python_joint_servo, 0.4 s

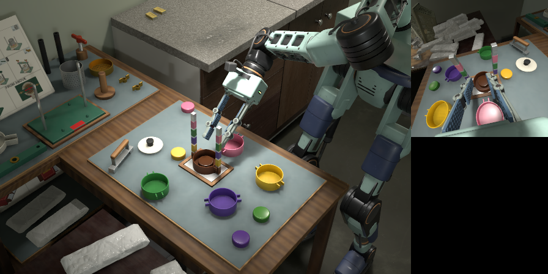R joints -30 92 -55 129 -21 -92 -125, 516 -113 107, 76 14 -64, 18 -98 0, 38. Torso joints 398. Base. Camera 1164 635 955, -48 -59 -65, -78 63 0
arm.servo_j([-0.519, 1.597, -0.963, 2.251, -0.372, -1.604, -2.189])
arm.gripper.move(0.038)
torso.move(0.398)
base.move(0.000, 0.000, 0.000)

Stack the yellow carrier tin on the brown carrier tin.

arm.servo_j([-0.556, 1.653, -1.040, 2.269, -0.531, -1.764, -2.280])
arm.gripper.move(0.055)
